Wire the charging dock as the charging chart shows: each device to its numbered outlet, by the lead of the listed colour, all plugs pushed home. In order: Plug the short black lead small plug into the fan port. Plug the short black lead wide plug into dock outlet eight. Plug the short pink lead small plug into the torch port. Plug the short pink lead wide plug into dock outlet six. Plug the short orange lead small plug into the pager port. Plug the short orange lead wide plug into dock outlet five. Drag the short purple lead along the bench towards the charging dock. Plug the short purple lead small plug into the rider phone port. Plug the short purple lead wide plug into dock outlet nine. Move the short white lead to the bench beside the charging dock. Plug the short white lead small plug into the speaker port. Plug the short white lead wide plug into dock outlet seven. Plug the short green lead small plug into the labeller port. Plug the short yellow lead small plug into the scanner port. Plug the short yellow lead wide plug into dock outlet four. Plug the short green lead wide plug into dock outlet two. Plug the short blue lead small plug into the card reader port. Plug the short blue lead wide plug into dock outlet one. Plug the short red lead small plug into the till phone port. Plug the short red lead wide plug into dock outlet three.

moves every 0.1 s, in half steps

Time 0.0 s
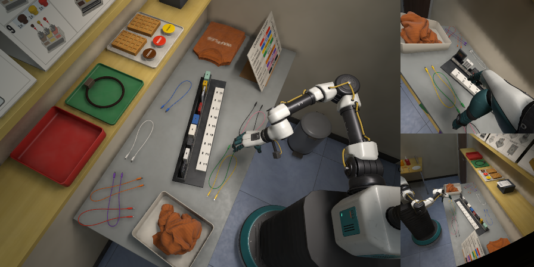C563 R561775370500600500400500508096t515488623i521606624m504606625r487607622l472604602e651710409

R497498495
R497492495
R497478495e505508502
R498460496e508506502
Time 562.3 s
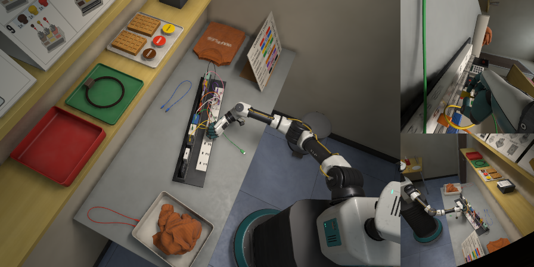C563 R515818417414548515482498402005t518533606i518560608m506545563r490543557l478542552e623770390

R503512501501478516500
R502510496500482512500
R501506494
R501500494501496502500
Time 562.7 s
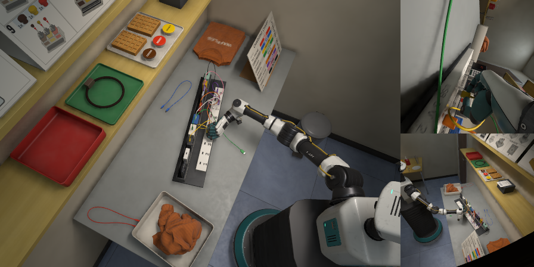C563 R515821416409542506492497400005t518533606i518560608m506545563r490543557l478542552e613770387

hold
R505494497500500500500
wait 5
R503494498
hold
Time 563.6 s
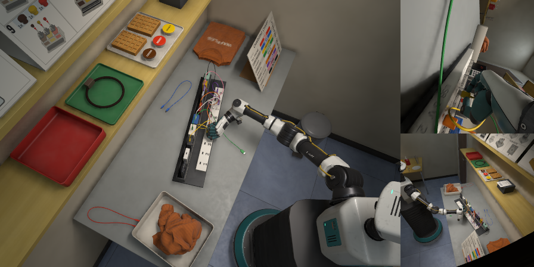C563 R515820417409542506492497400005t518533606i518560608m506545563r490543557l478542552e613770387

hold
R504494495
hold
hold
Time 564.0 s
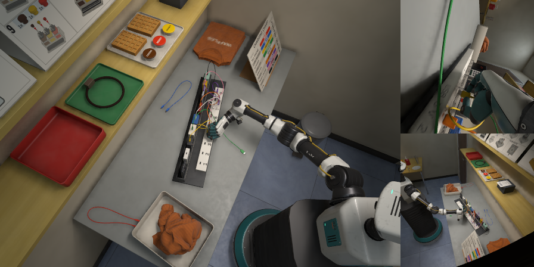C563 R515820417410542506492497400005t518533606i518560608m506545563r490543557l478542552e613770387

R504498495499502503500
R504502495500502504500
R504504495
R504502495
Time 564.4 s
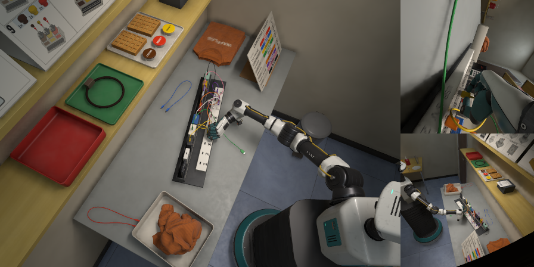C563 R516821416409540507492497400005t518533606i518560608m506545563r490543557l478542552e614771387

R500500496498500501500
hold
R500498496
R502502496
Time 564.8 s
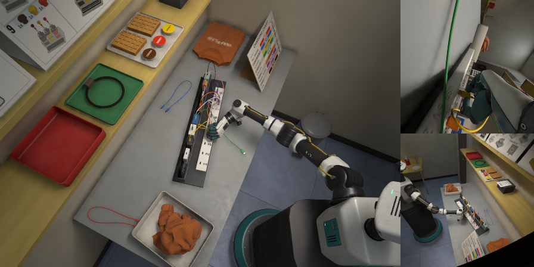C563 R515822416409540506492496400005t518533606i518560608m506545563r490543557l478542552e612771386

R504504495
Rt500503498
R504502495t500504498i501493497r500500499
Rt501505497i502492496m500500499l500500499
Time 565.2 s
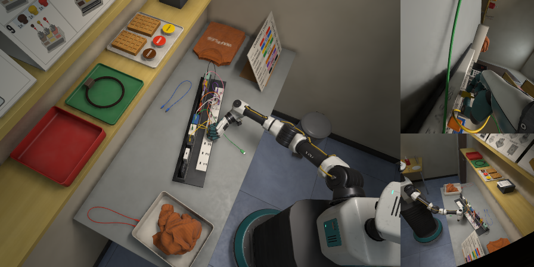C563 R516823417409540506492496400005t516533606i518560608m506545563r490543556l478542552e611771386

Rt501506497i502491495
Rt501507496i502490494
Rt502508496i502489494
hold
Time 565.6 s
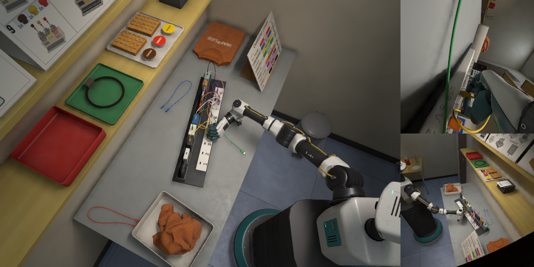C563 R515823416409540506492496400005t517533606i519560608m506545563r490543556l478542551e611771386

hold
R505500497498500508500
R508500497495502515500
R505504497493514511500
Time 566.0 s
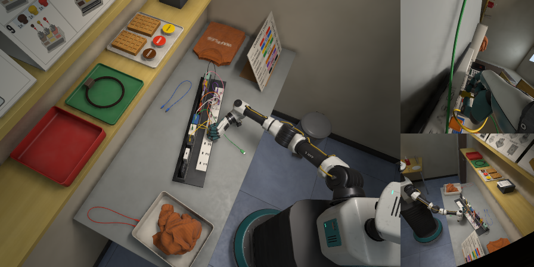C563 R516822417406534506491493401005t517533606i520560608m506545563r490543556l478542551e610770385

R505508497493520504500
R505508497496508500500
R505506497497492499500
R503502493499486498500
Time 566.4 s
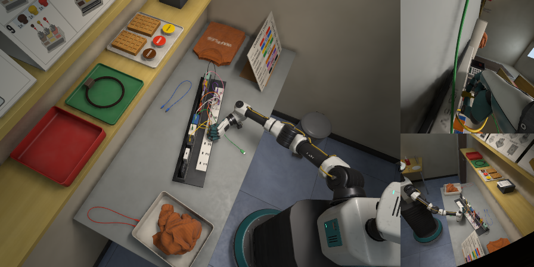C563 R516823417406534508488490401004t516533606i520560609m506545563r490543556l478542551e612772385

hold
hold
hold
hold
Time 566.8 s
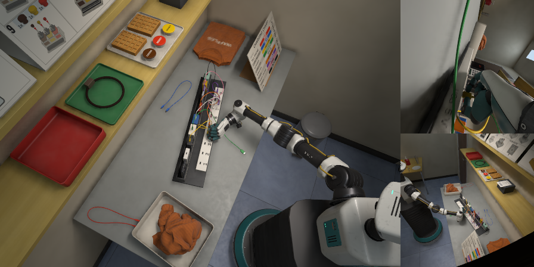C563 R516824417406534506490490401004t516533606i520560609m506545563r490543556l478542551e608770385

hold
hold
hold
R504498495501502497500t502504498i500494497
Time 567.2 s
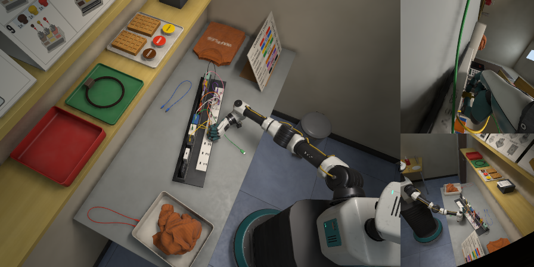C563 R516824417406535506490490401004t516533606i520560609m506545563r490543556l478542551e608770385

R503496493501502494500t501500500i500499500
R504494495502502492500t500498500i500502500
R502494496501502490500t500495502i500504500
R502492496501504490500t499495500i500505499
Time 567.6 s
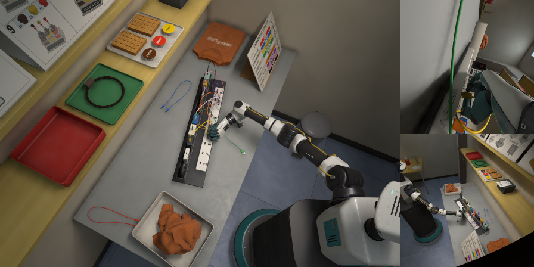C563 R516824417409540508488491401009t516530607i520562609m506545563r490543556l478542551e613771386

R501492494502504492500t500497500i500504500
Ri499503500m500499505r500498504l500498504
R502494496t501500500m500498507r500499503l500499503
Rt501500500i498500499m500499508r500498507l501498506
